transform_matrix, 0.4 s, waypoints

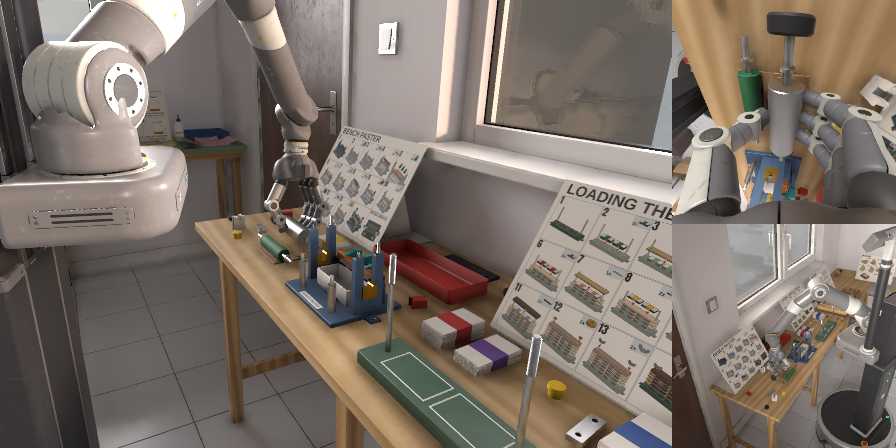R 391 427 70, -6 -17 -98, 95 30 -11, 37, tips 0 -31 175, 30 30 178, 0 30 178, -30 29 177. Base. Camera 236 -723 463, 21 92 -32, 98 -22 2
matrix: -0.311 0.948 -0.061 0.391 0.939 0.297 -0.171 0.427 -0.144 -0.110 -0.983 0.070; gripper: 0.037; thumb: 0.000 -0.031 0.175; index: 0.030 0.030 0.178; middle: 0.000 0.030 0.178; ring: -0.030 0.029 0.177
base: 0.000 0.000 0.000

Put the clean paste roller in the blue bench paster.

matrix: 0.059 0.992 -0.115 0.412 0.987 -0.075 -0.142 0.530 -0.150 -0.105 -0.983 0.070; gripper: 0.023; thumb: 0.000 -0.008 0.168; index: 0.030 0.017 0.175; middle: 0.000 0.017 0.175; ring: -0.030 0.017 0.174
